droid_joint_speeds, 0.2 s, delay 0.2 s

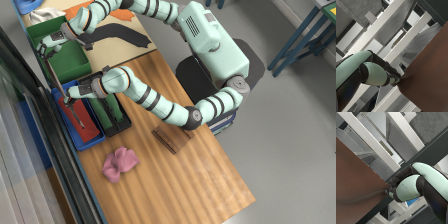R joints 132 56 -75 66 78 -70 68, 792 -168 1128, 55 -1 -84, 84 -1 55, 0, tips 13 39 102, 17 46 105, 4 45 103. L joints 127 40 -56 59 70 -73 61, 786 48 1136, 56 -10 -82, -81 15 -57, 0, tips 13 -38 105, 18 -43 106, 3 -35 103. Torso joints 73. Base. Camera 741 506 1938, -27 -31 -91, -87 49 8

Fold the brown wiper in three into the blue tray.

[-0.07, -0.05, -0.01, -0.08, -0.07, 0.11, -0.03, 1.00, 0.000, 0.000, 0.000, 0.000, 0.000, 0.000, 0.000, 0.000, 0.000, -0.04, -0.04, -0.01, -0.08, -0.06, 0.10, -0.06, 1.00, 0.000, 0.000, 0.000, 0.000, 0.000, 0.000, 0.000, 0.000, 0.000, 0.001, 0.000, 0.000, 0.00]
